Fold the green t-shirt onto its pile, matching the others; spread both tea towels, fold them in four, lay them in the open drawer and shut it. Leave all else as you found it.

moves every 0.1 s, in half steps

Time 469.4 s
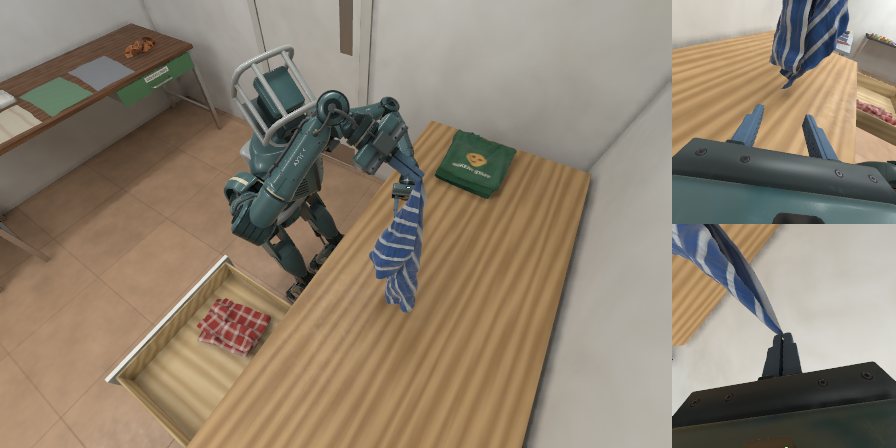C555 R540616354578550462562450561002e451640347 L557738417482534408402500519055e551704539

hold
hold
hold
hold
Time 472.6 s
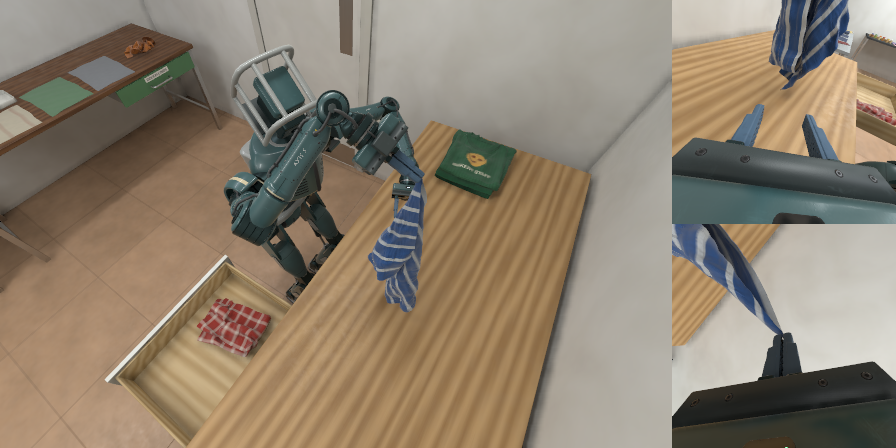C555 R540616354578550462562450561002e451640347 L557738417482534408402500519055e551704539

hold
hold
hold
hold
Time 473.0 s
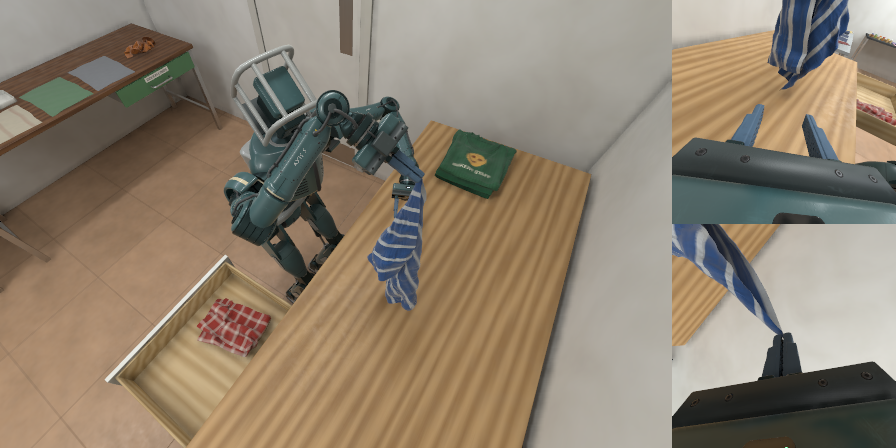C555 R540616354578550462562450561002e451640347 L557738417482534408402500519055e551704539

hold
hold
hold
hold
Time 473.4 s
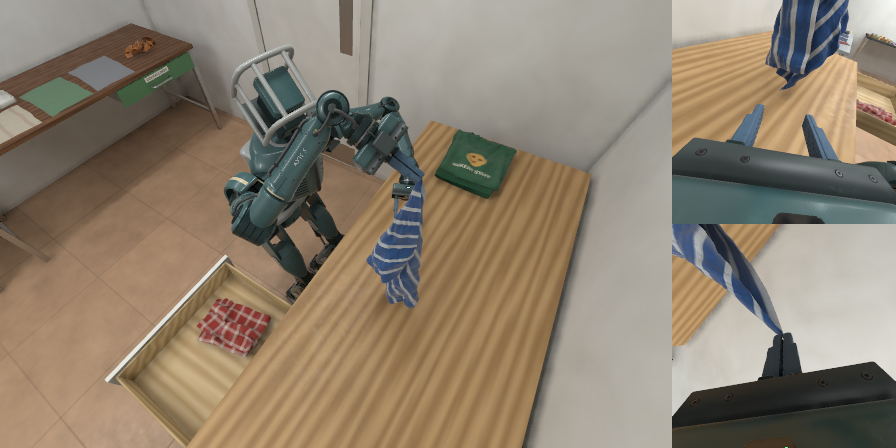C555 R540616354578550462562450561002e451640347 L557738417482534408402500519055e551704539

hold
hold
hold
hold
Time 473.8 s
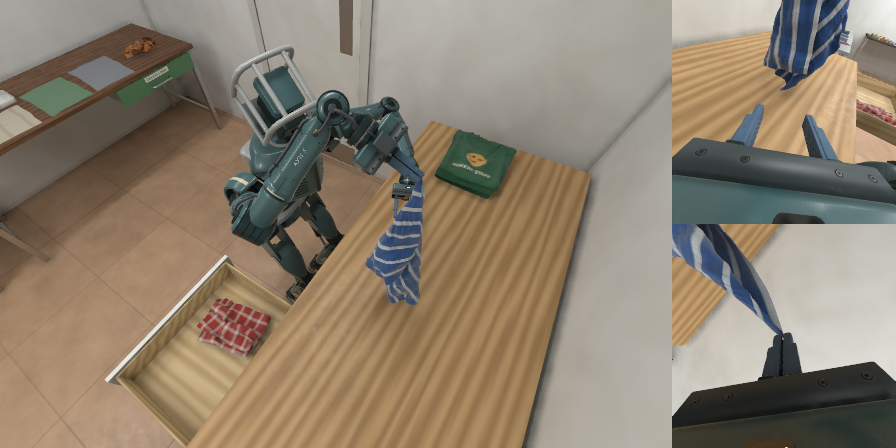C555 R540616354578550462562450561002e451640347 L557738417482534408402500519055e551704539

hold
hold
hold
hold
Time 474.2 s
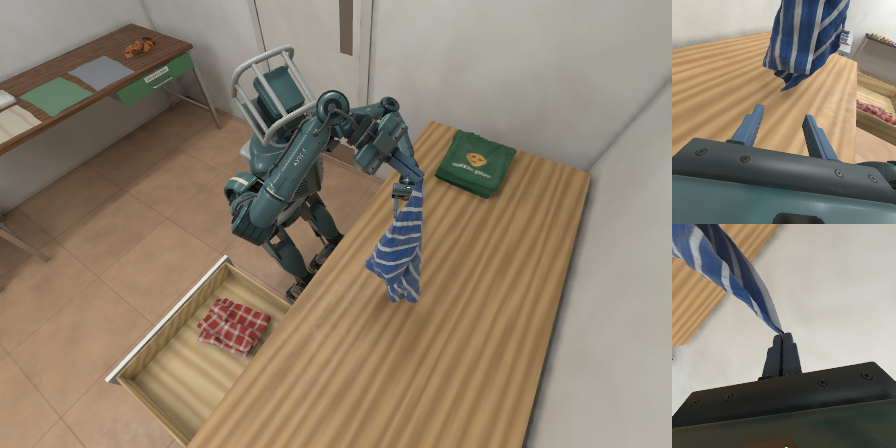C555 R540616354578550462562450561002e451640347 L557738417482534408402500519055e551704539

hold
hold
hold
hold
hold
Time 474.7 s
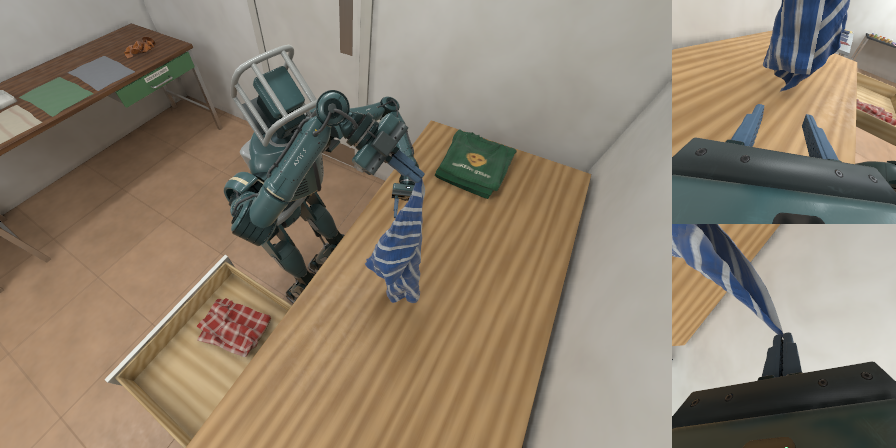C555 R540616354578550462562450561002e451640347 L557738417482534408402500519055e551704539

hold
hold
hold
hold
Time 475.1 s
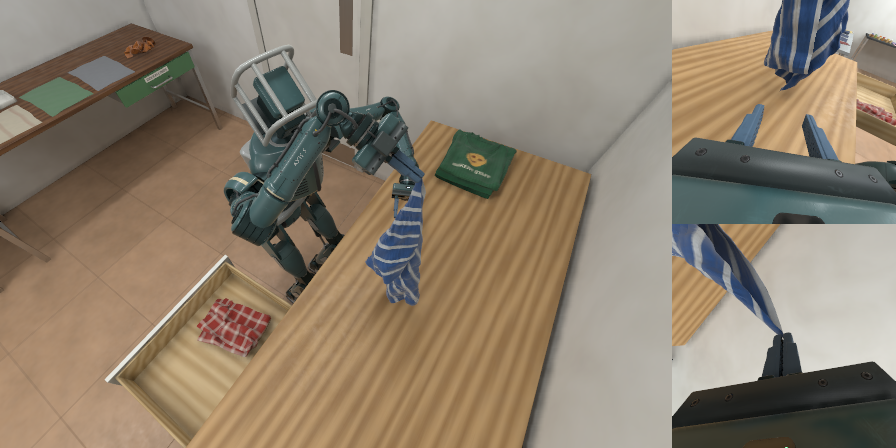C555 R540616354578550462562450561002e451640347 L557738417482534408402500519055e551704539

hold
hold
Le496508504
Le494520500
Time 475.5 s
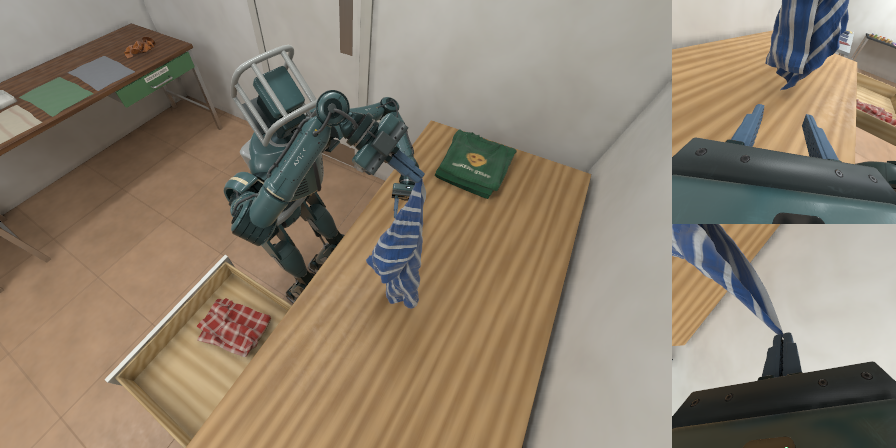C555 R540616354578550462562450561002e451640347 L557738417482534408402500519055e551704539

Le490528502
Le488534503
Le488534503
Le488534501
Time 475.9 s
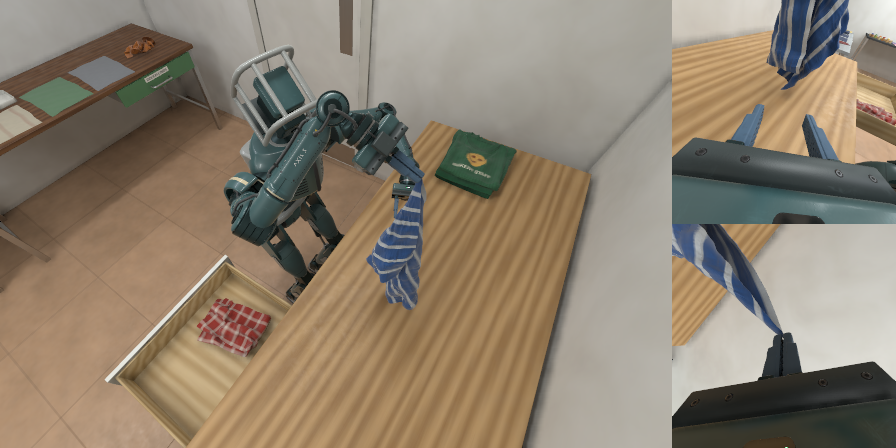C555 R540616354578550462562450561002e451640347 L557738417482534408402500519055e549711540

Le486534501
Le484540499
L498500500e482544497
Le480546495
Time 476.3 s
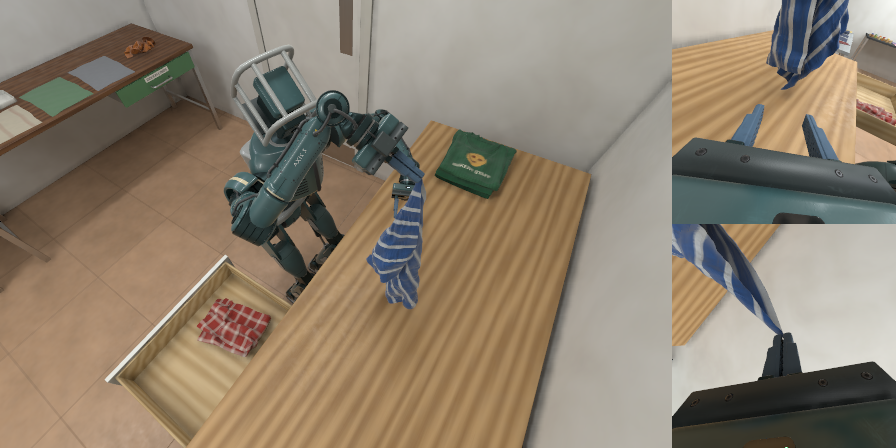C555 R540616354578550462562450561002e451640347 L557738417482534408402500519055e546719540

L496500496500498500500e480548491
L487500477500490500500e489538482
L474498453500480500500e503526474
R500500500 L463494442500474500500e508526462
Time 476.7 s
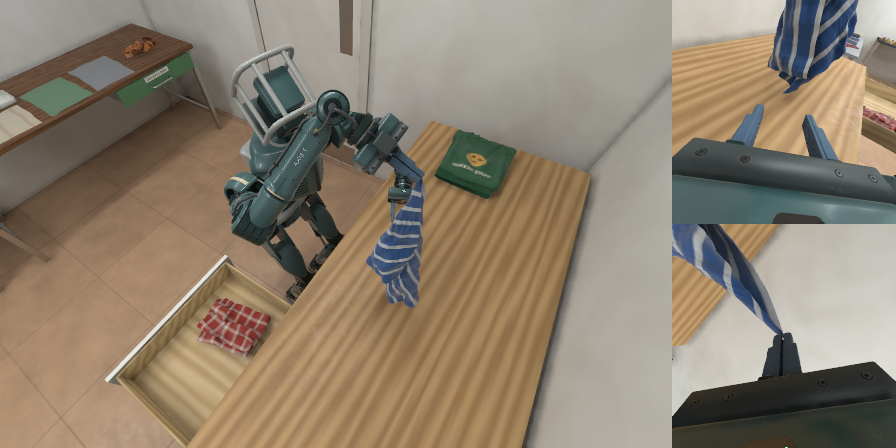C555 R540616354578550462562450561002e451640347 L554738411491535407400500510055e544726536

L461494442500474500500e498548450
L463494442500474500500
L465496441500472498500
L467496443500472498500
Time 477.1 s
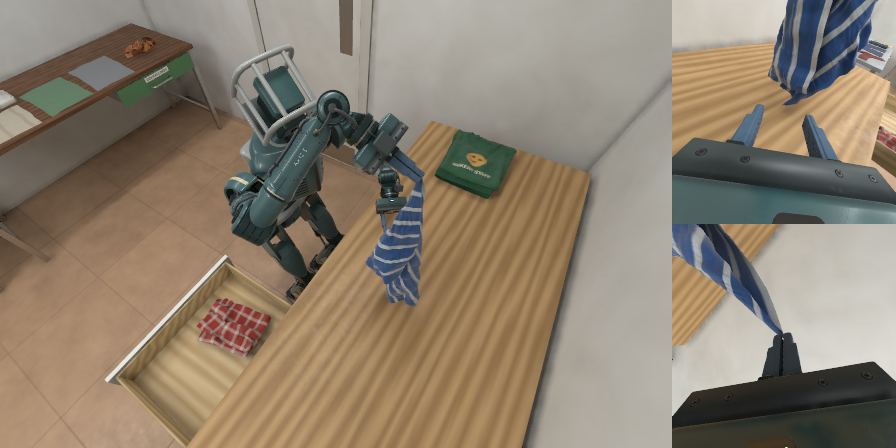C555 R540616354578550462562450561002e451640347 L546737398509534406400500491055e541740523

L469494443500472500500
L473496439500476500500
L479500439500482500500
L481504437500486500500
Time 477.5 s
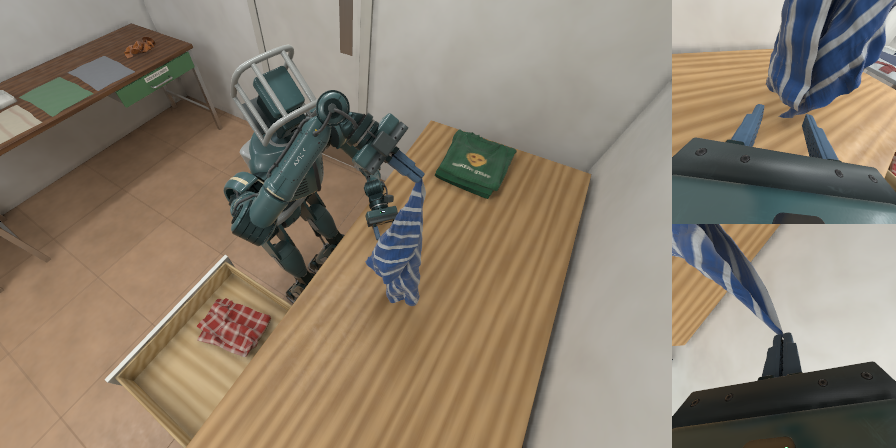C555 R540616354578550462562450561002e451640347 L541736386523534409403500475055e532753503

L483504441500486498500
L488502462
L495500486
hold
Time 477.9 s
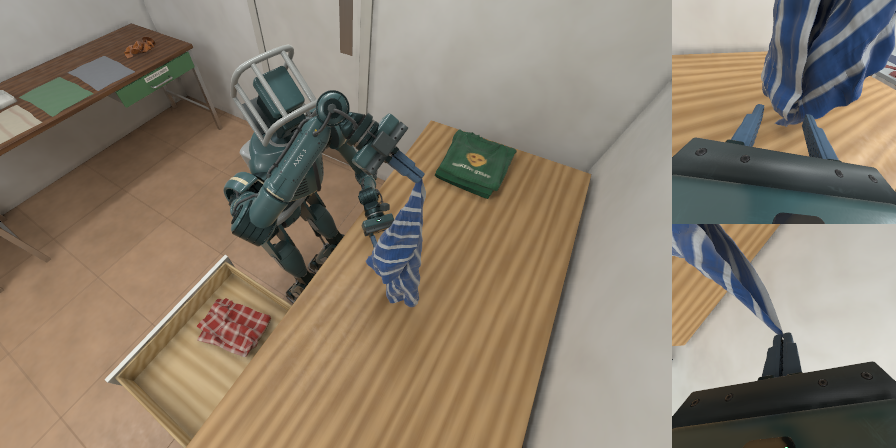C555 R540616354578550462562450561002e451640347 L539737379528534410404501470055e527756493

L500500500
hold
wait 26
L503508484500496502497
L507514468500492502495
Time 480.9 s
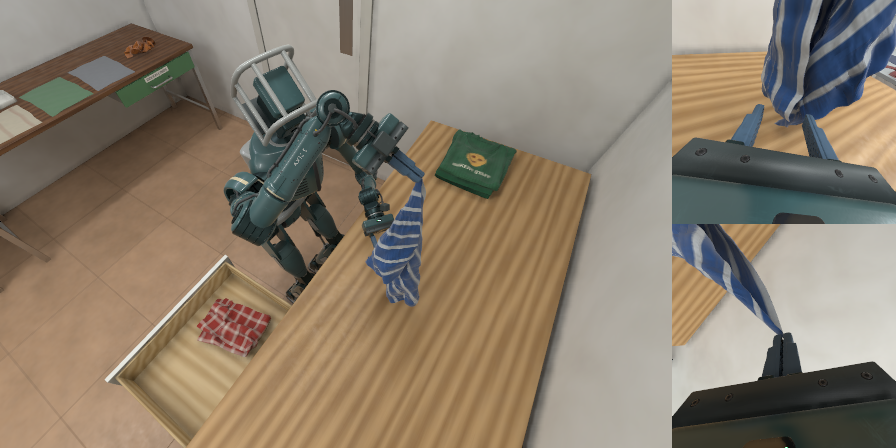C555 R540616354578550462562450561002e451640347 L540737378529534410405500470053e527756492

L508516460500492500500
L508516462500492500500
L508516462500492500500
L508516464500492500500
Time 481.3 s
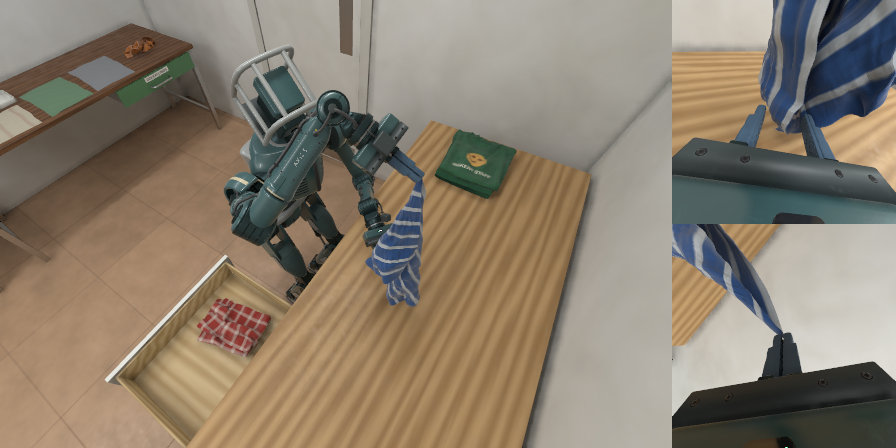C555 R540616354578550462562450561002e451640347 L541740371533534412406500465050e523757484

L505510478
L502504492500498500497
hold
hold
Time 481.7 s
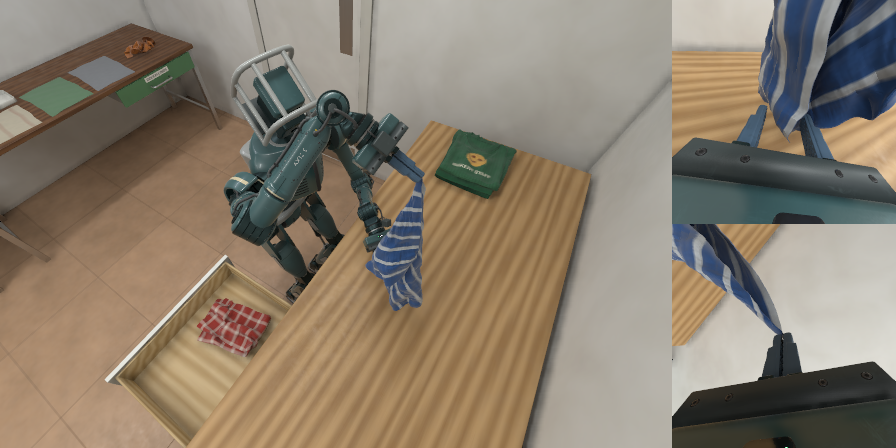C555 R540616354578550462562450561002e451640347 L542742367536534413407500462047e522758481

hold
hold
hold
hold
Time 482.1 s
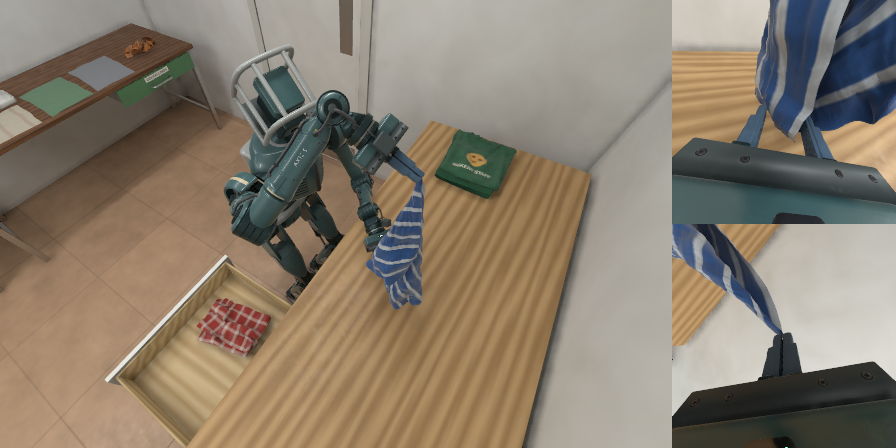C555 R540616354578550462562450561002e451640347 L542742367536534413407500462047e522758481

hold
hold
hold
hold
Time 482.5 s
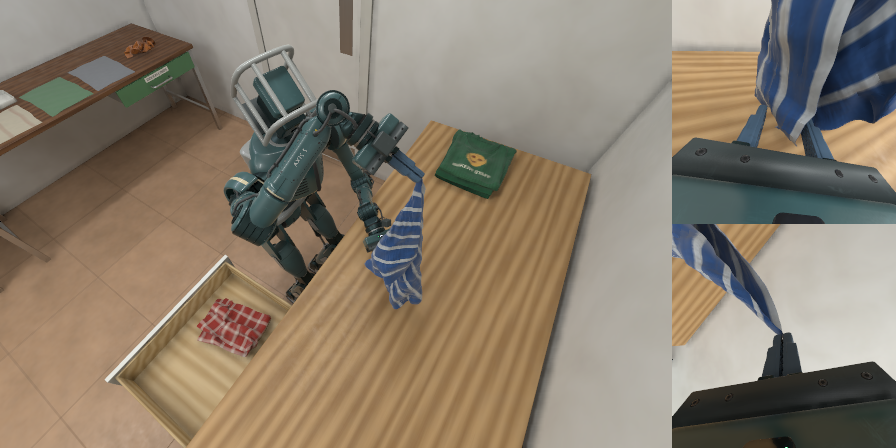C555 R540616354578550462562450561002e451640347 L542742367536534413407500462047e522758481

hold
hold
hold
hold
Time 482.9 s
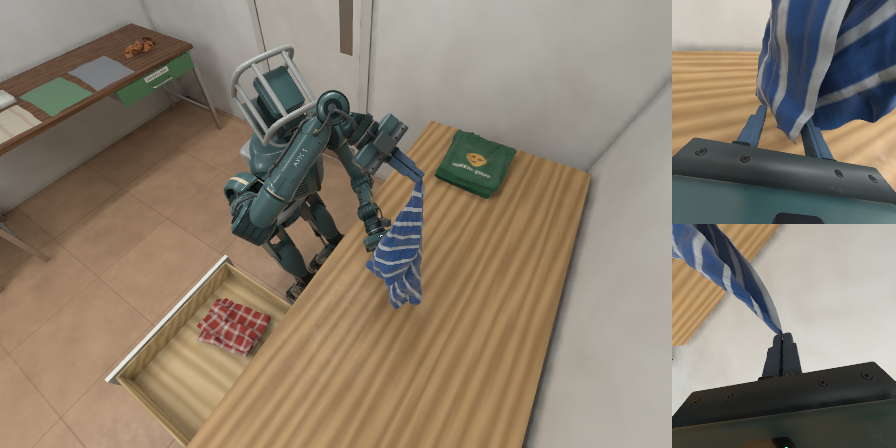C555 R540616354578550462562450561002e451640347 L542742367536534413407500462047e522758481

hold
hold
L500500500500500500475
hold
hold
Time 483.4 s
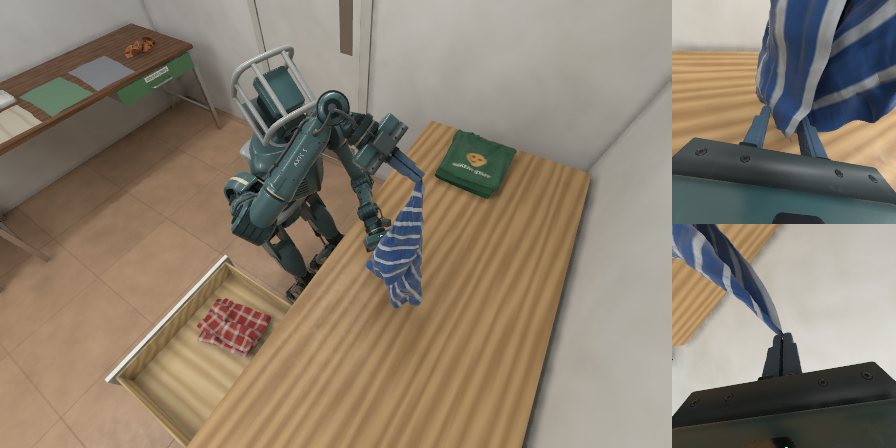C555 R540616354578550462562450561002e451640347 L542742367536534413407500462033e522758481

hold
L500500500500500500490
L500500500500500500490
L500500500500500500493
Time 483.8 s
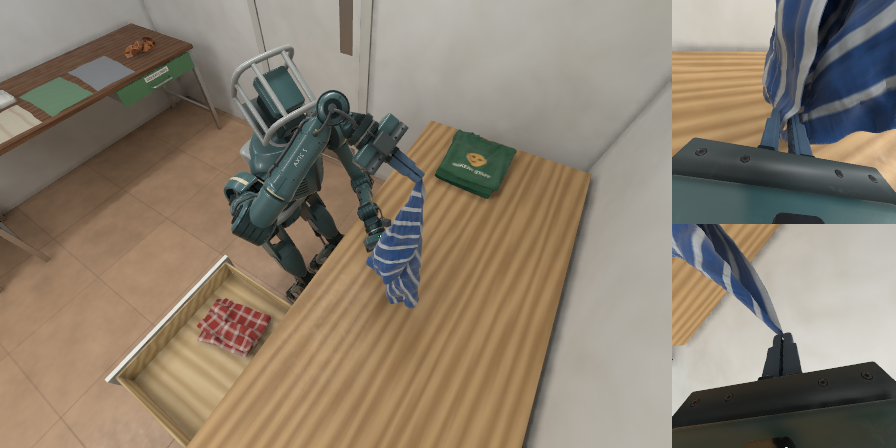C555 R540616354578550462562450561002e451640347 L542742367536534413407500462012e522758481

L500500500500500500494
hold
L500500500500500500495
hold
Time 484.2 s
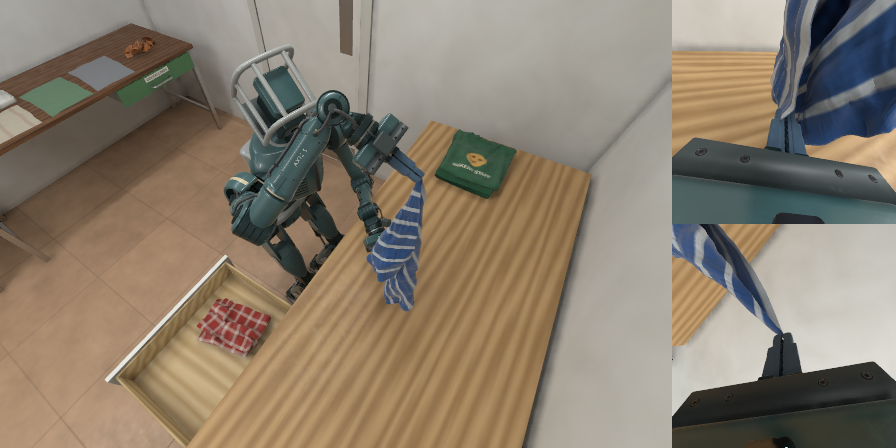C555 R540616354578550462562450561002e451640347 L542742367536534413407500462002e522758481

hold
hold
hold
hold
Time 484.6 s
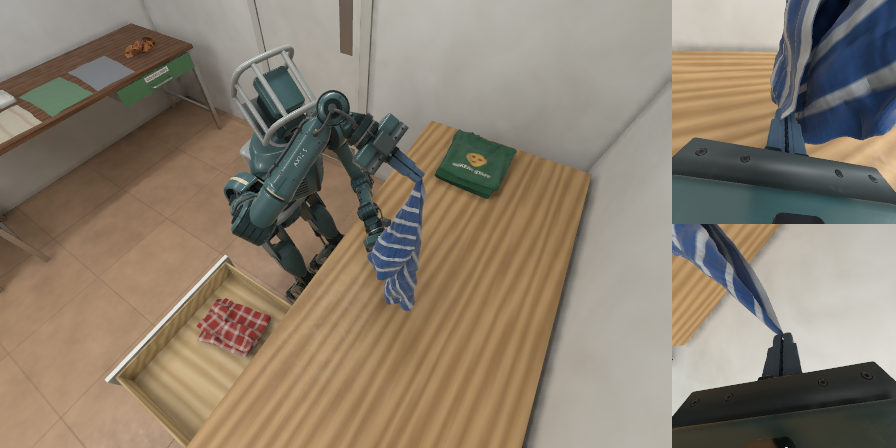C555 R540616354578550462562450561002e451640347 L542742367536534413407500462002e522758481

hold
hold
hold
hold
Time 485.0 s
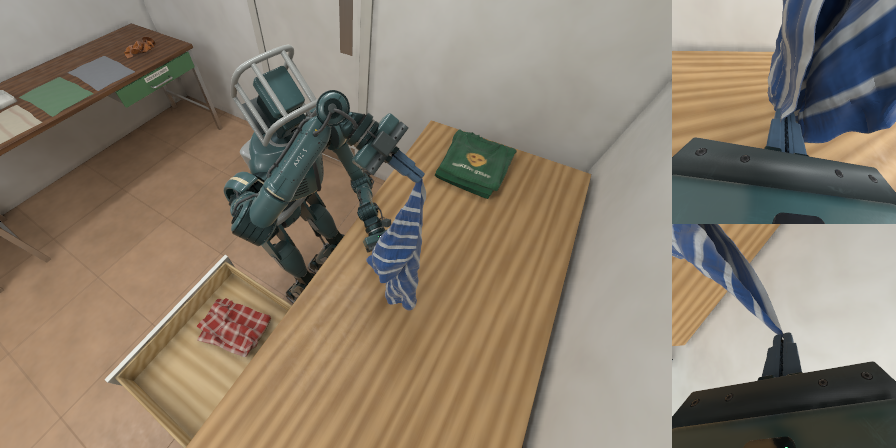C555 R540616354578550462562450561002e451640347 L542742367536534413407500462002e522758481

hold
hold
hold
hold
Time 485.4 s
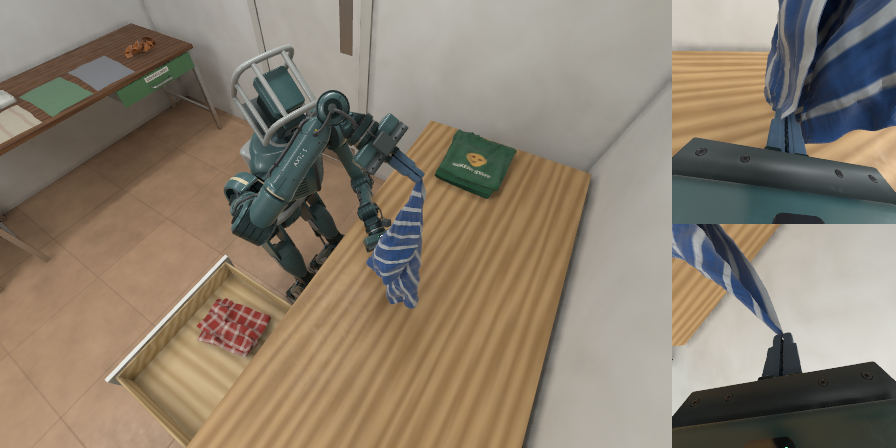C555 R540616354578550462562450561002e451640347 L542742367536534413407500462002e522758481

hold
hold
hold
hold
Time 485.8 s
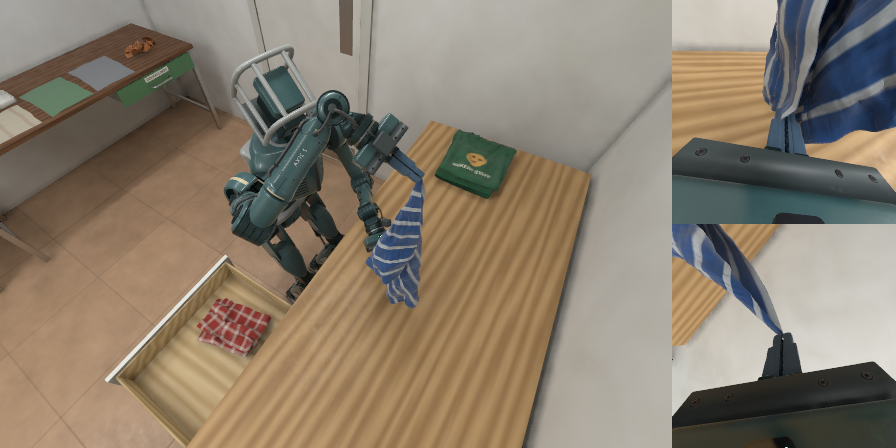C555 R540616354578550462562450561002e451640347 L542742367536534413407500462002e522758481

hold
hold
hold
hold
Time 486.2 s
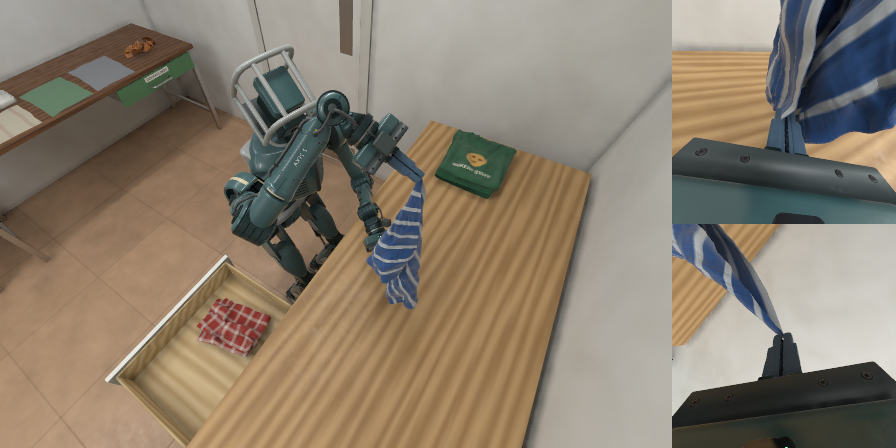C555 R540616354578550462562450561002e451640347 L542742367536534413407500462002e522758481

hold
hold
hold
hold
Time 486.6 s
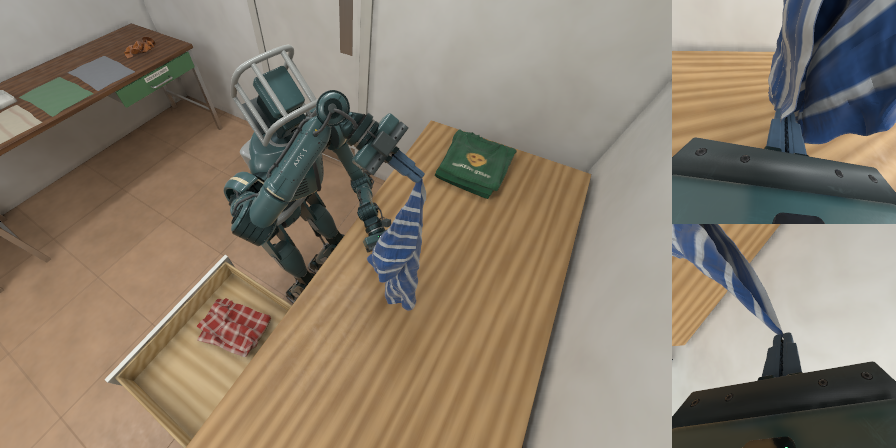C555 R540616354578550462562450561002e451640347 L542742367536534413407500462002e522758481

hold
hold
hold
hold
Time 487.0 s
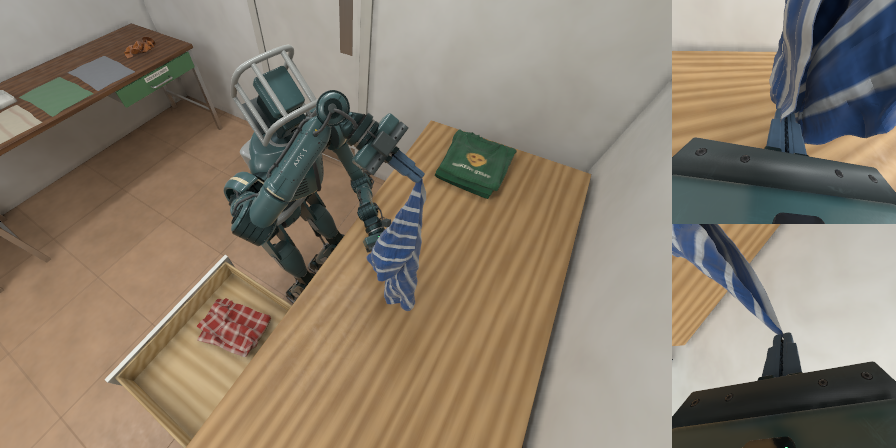C555 R540616354578550462562450561002e451640347 L542742367536534413407500462002e522758481

R486500491504506500500 L509484526508504496500
R471502483510512500500 L520468551516508491500
R463502480514514499500 L527458565520508489500
R465504480514514501500 L527460563520508489500
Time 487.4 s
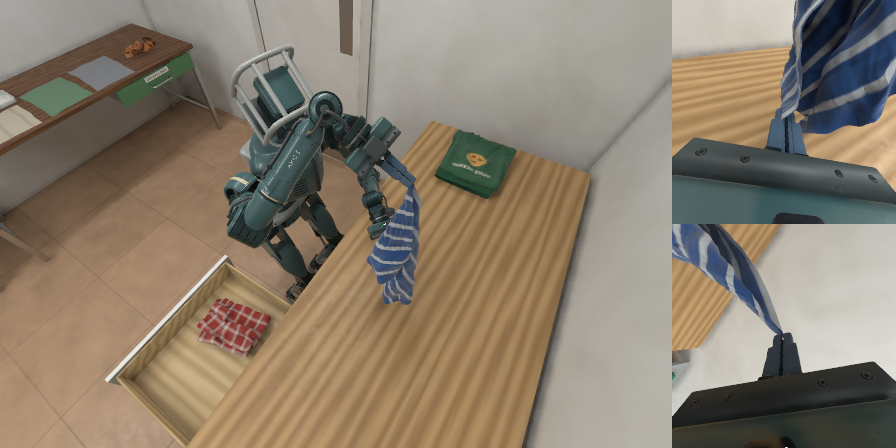C555 R535617351575553460566446552002e448641345 L546736377534541415406509467002e530754486

R467508479514514501500 L525458561519508487500
R467512483514514499500 L525456559519508487500
R467514485514514499500 L523456557520508489500
R467516483514514499500 L522456555520508489500
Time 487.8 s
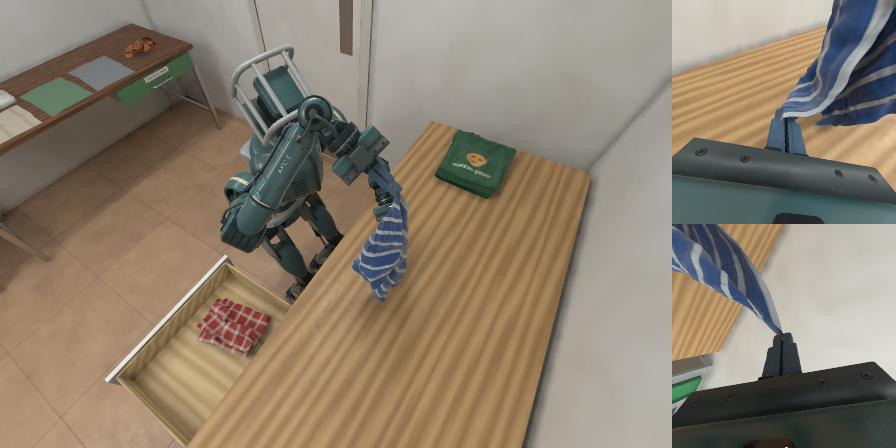C555 R528619347571557458570441540002e445642343 L551727389533550420406521475002e541746491

R469522485514514501500 L520462553520508489500
R472530489514512501500 L520464553519508487500
R472532489516514499500 L520464553519508487500
R472532489516514499500 L518466551520508489500
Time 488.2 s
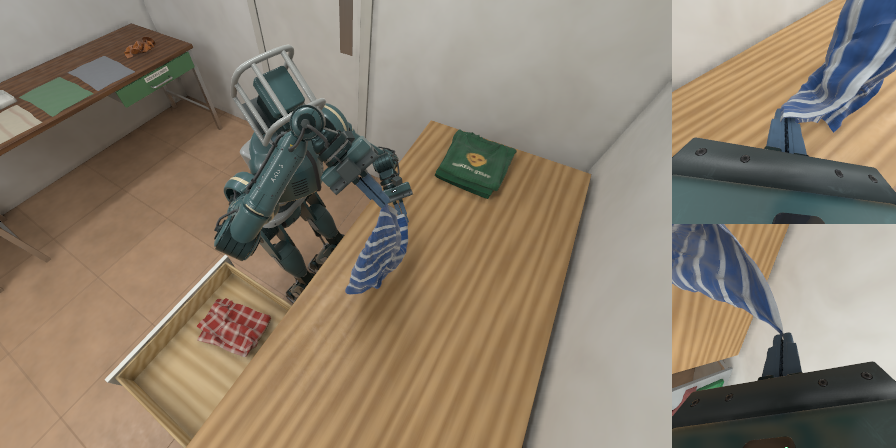C555 R523624345568561458573438528002e441645340 L554720399533557425406531483002e549738496

R472532489514514501500 L518464551520508489500
R472534491514514501500 L518466551520508489500
R474532491514514499500e475512487 L518466549519508487500
R473534489514514499500e466508490 L518464549519508487500
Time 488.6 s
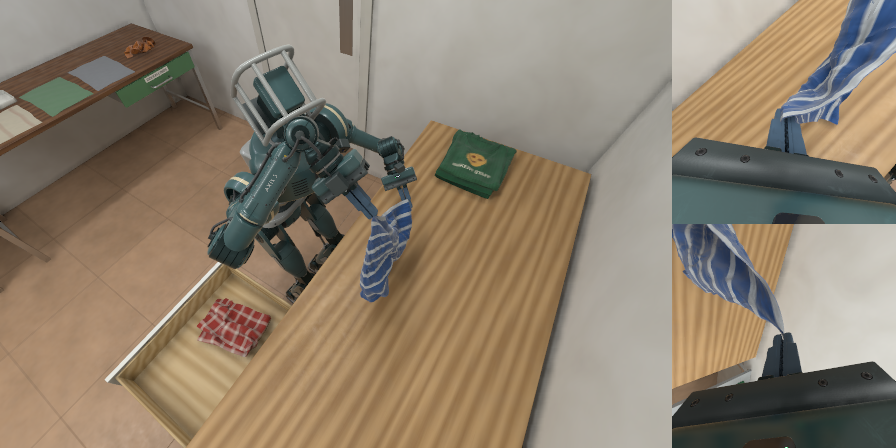C555 R516632343563565458575435512002e437648336 L558712411534565432409541495002e555728500

R474534493514514499500e464506492 L516462547520508489500
R474536497514514501500e470510491 L514460545520508489500e527442523
R476538497514514501500 L514460545520508489500e528424535
R476540497514514501500 L514460545520508489500e524416543
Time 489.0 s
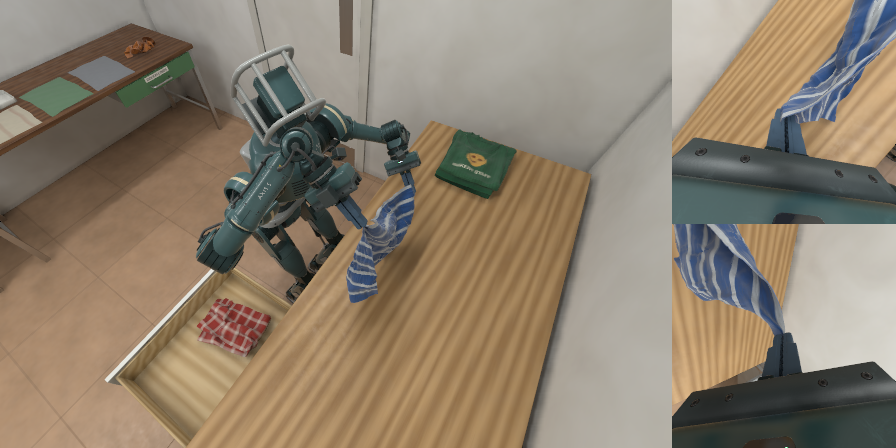C555 R511640342559570459576435498002e431650334 L561704421535572440412548506002e561716505

R478542499514512499500 L512458542520508489500e520420541
R480544501516514499500 L510454540519508487500e515426531
R480542503516514499500 L510454538520508489500e509430522
R482542505514514499500 L510454538520508489500e505432522
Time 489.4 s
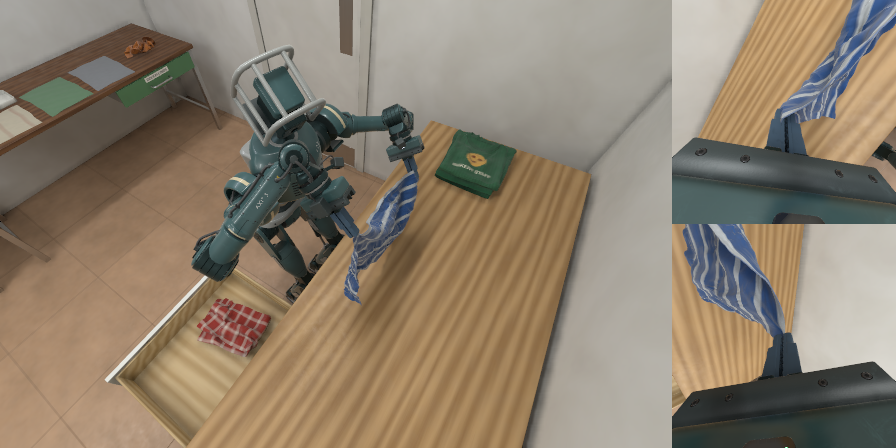C555 R507649342555574461575436484002e427654332 L563694429538577448417553518002e564700511

R482546507514514499500 L508452536520508489500e503434520
R484548511514512501500e492514494 L505450534519508487500e501438514
R484548511514512501500 L505450532519508487500e498440510
R486548511514514499500 L505450530519508487500e496442510
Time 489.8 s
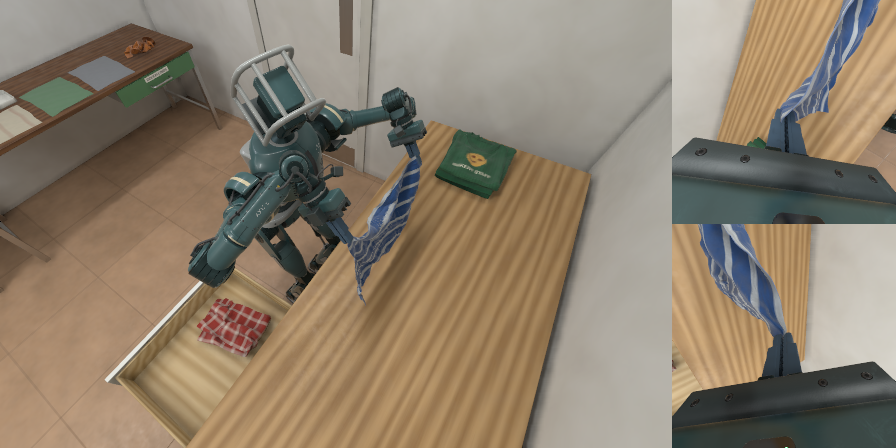C555 R504659344551578463573438471002e424658330 L565684436542580457423556531002e564687515

R487548513516514499500 L503450528518508489500e492440510
R489548517516514499500 L499450524518508489500e492442504
R491548518514514501500 L499448524520508489500e490440502
R491546518512512501500 L499452522518508489500e490450500
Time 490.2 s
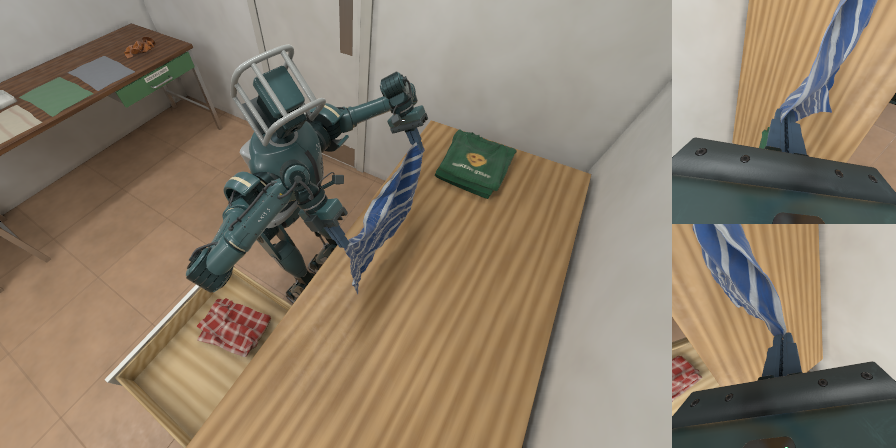C555 R501669347548581466569442457002e422661329 L565674441546582466430557543002e562675516

R494530510508508500500 L501470514512506491500e492468500
L500490504e496486500
R500500500502500500500
L500500500
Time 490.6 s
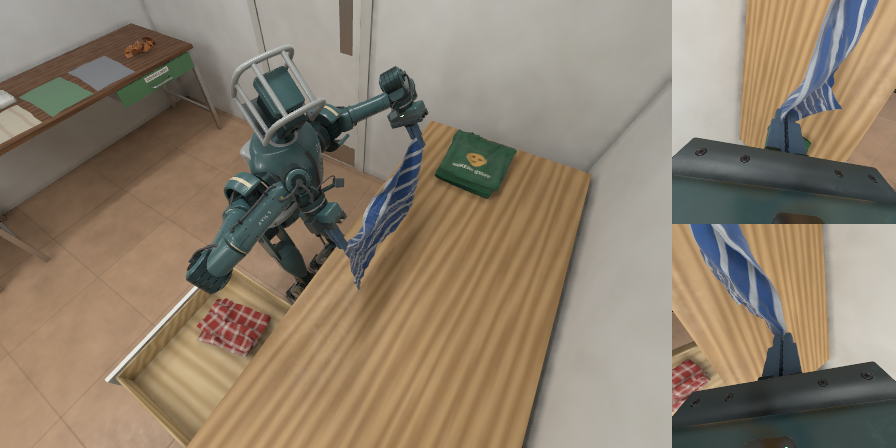C555 R501671348547582468568443454002e421663328 L565671442547582468432557546002e561670516

hold
hold
hold
hold
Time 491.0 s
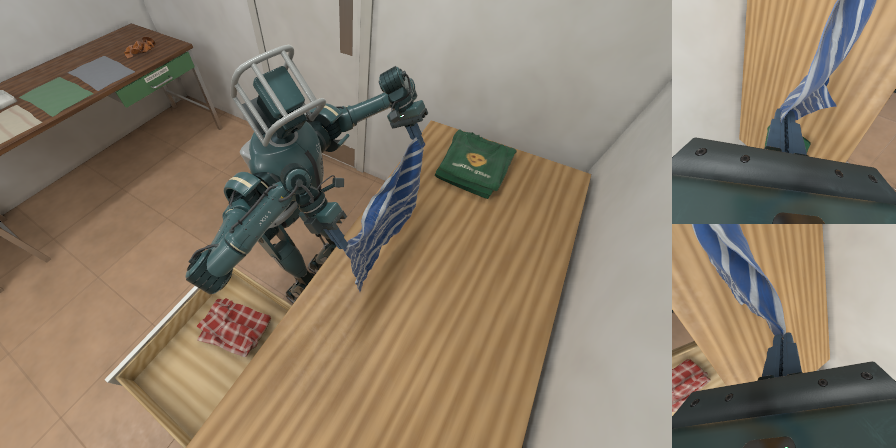C555 R501671348547582468568443454002e421663328 L565671442547582468432557546002e561671516

hold
hold
hold
hold
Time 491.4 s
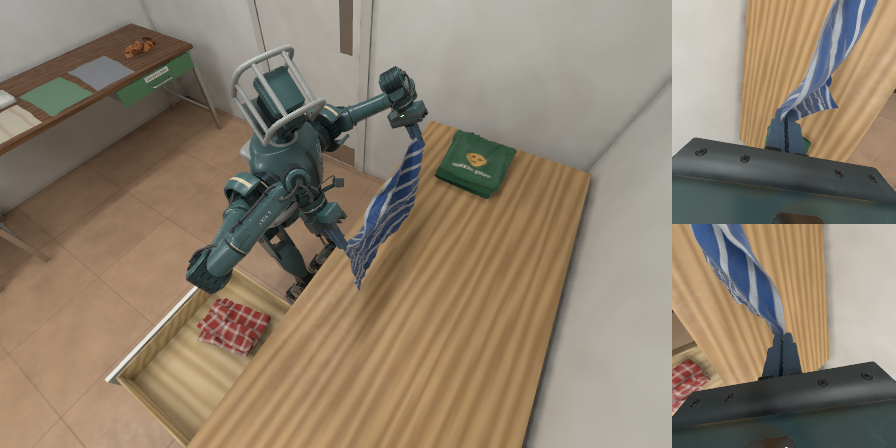C555 R501671348547582468568443454002e421663328 L565671442547582468432557546002e561671516

hold
hold
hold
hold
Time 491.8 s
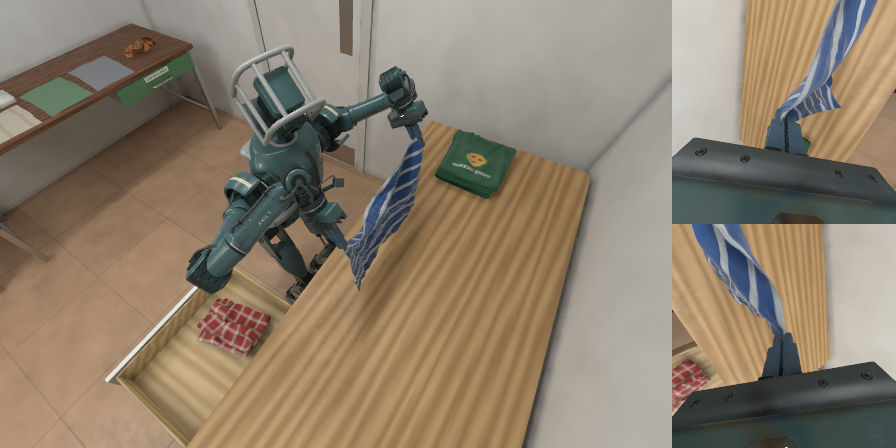C555 R501671348547582468568443454002e421663328 L565671442547582468432557546002e561671516

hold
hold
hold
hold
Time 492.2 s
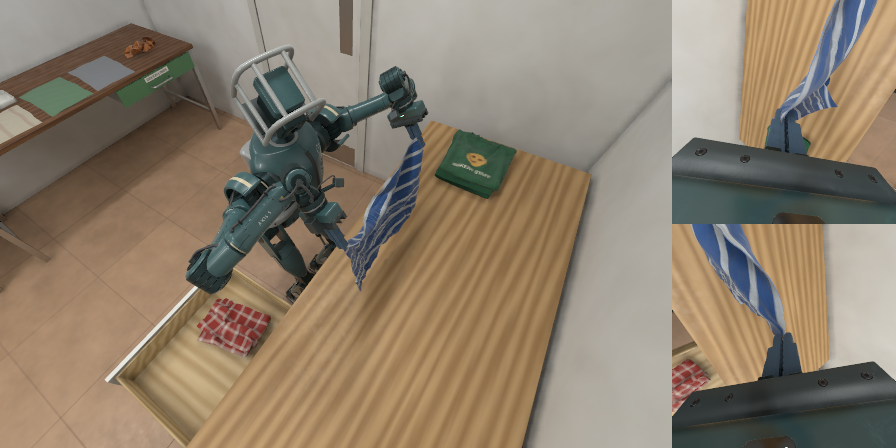C555 R501671348547582468568443454002e421663328 L565671442547582468432557546002e561671516

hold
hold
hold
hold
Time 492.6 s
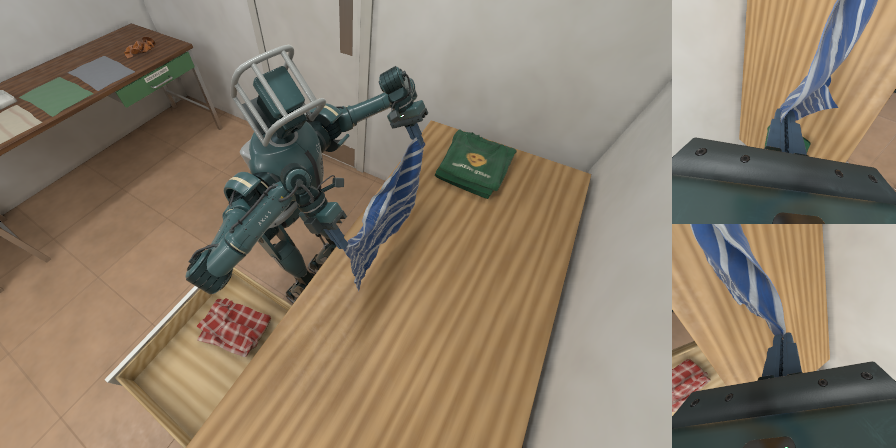C555 R501671348547582468568443454002e421663328 L565671442547582468432557546002e561671516

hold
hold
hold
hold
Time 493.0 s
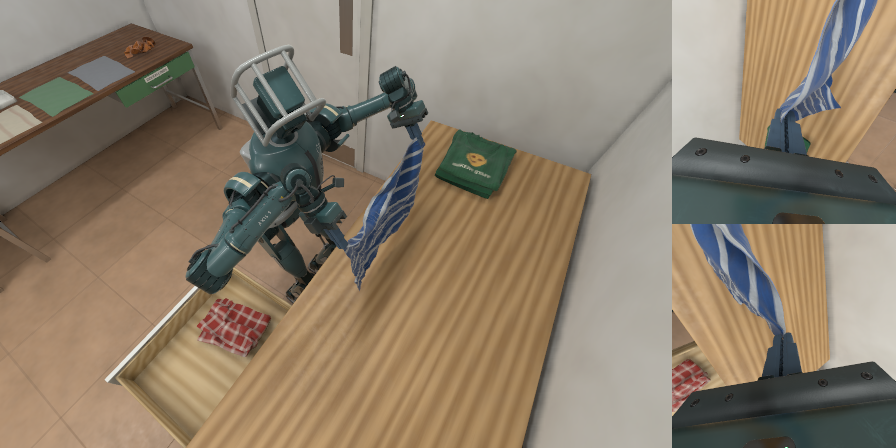C555 R501671348547582468568443454002e421663328 L565671442547582468432557546002e561671516

R519504485500500498500 L521504487e496492506
R539508472 L543510474e494488510
R550512464498500498500 L555512468498500498500e494488508
R550512464 L553512470
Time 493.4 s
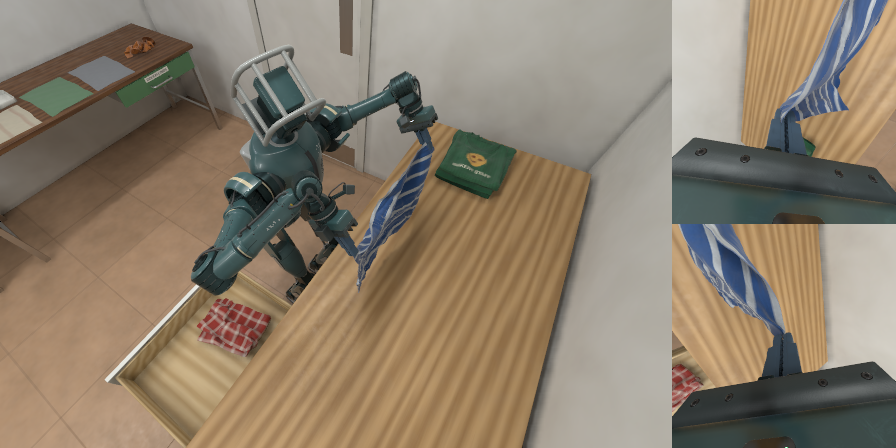C555 R509673343548581467568442455002e424664328 L573673437548582467432558546002e560669517

R548510464498500496500 L551512472498500496500
R546510464 L551514470498500496500
R546512464 L551514468
R548512464498500498500 L551512468498500498500
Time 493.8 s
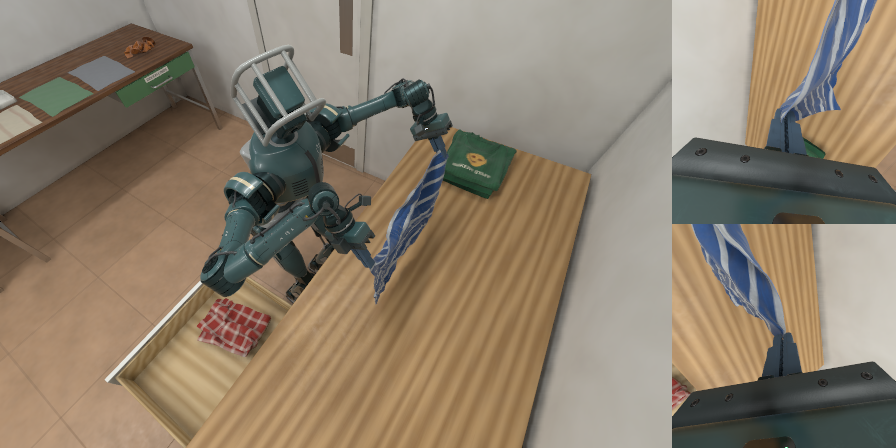C555 R518675335549581467567441455002e429665327 L584676431549581467433559545002e562670514

R548512464498500496500 L553512470498500498500
R548510464 L553512470498500496500
R546510464500500496500 L553512470498500496500
R548510464e526500503 L551514468498500496500
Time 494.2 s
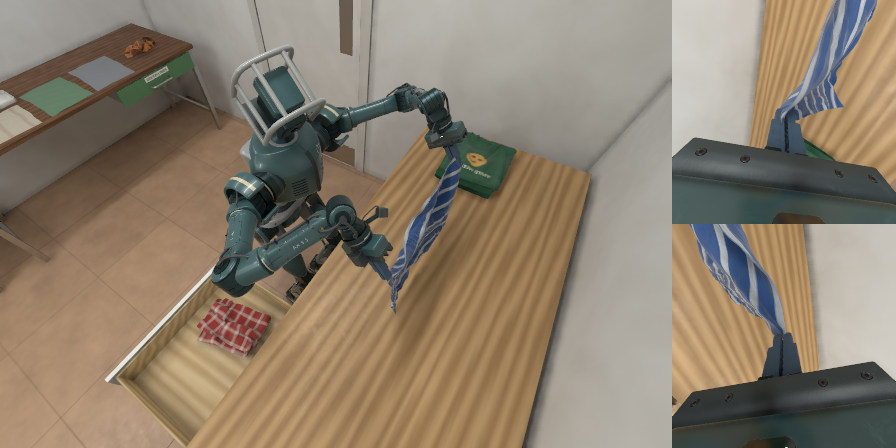C555 R529677328551579466566439456002e435667327 L595679425550579466434561544002e563672509

R548514464498500496500e528498505 L553514468
R550514464 L553514468498500496500
R548518462498502496500 L553516468498500496500
R550516462498500496500 L553516468496500496500
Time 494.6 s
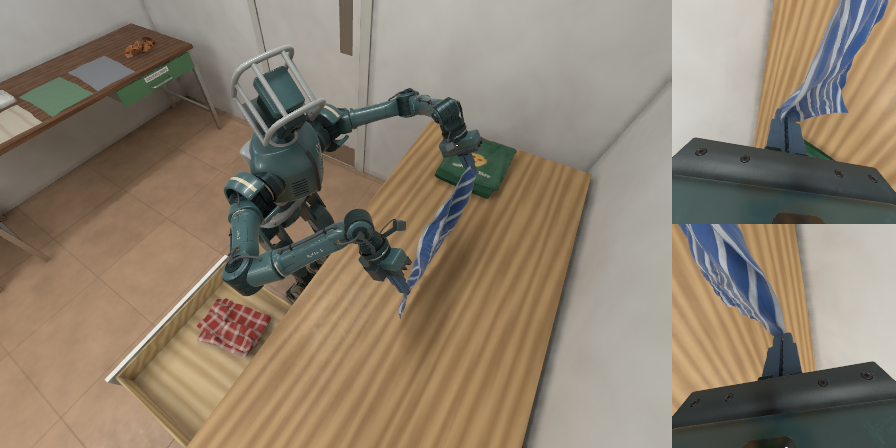C555 R539681320552578465564437456002e441667328 L606682418552578465435563544002e564674504

R550518462498500496500 L555516468496500496500
R548516464498500496500 L553516468498500496500
R548516462496500496500 L553514468498500494500
R550516462496500496500 L553516466
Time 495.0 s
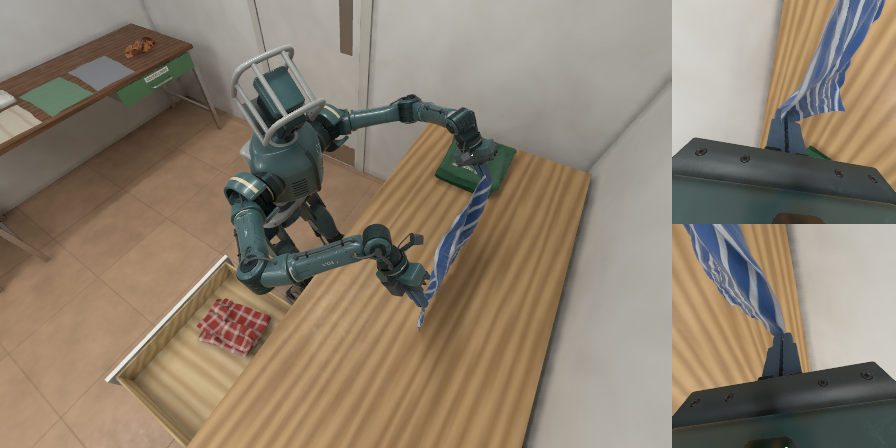C555 R549684312554576463563435458002e449669330 L617686412554576463437565542002e565676497

R550518462498500496500 L553516466498500496500
R547516466498500496500 L551514468498500496500
R529510477 L531508481
L512502493498500498500
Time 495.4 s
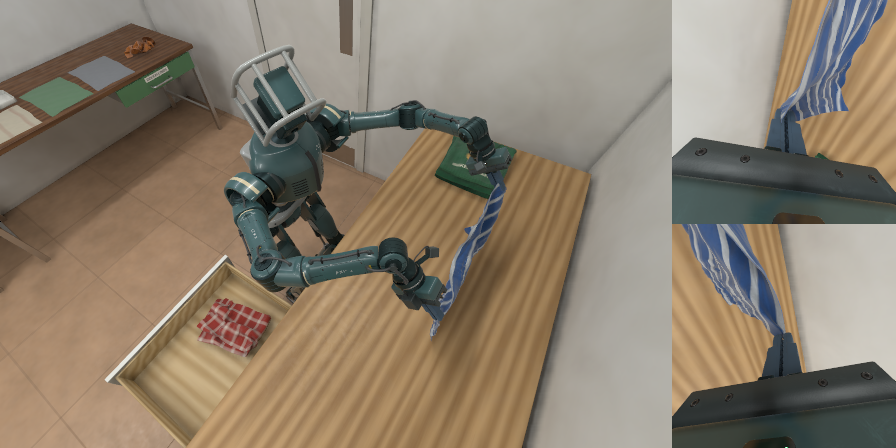C555 R557687306555575463562433458002e456671332 L625688406555575463438566542002e565676489

hold
hold
hold
hold
